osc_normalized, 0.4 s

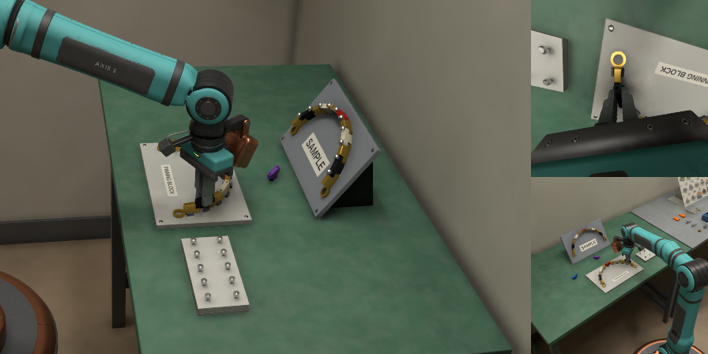R 616 18 40, 0 0 -100, -69 72 0, 10. Camera 738 -1436 1027, 0 84 -54, 99 6 9

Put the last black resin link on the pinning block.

[0.005, 0.000, -0.032, 0.009, 0.010, 0.000, 0.53]
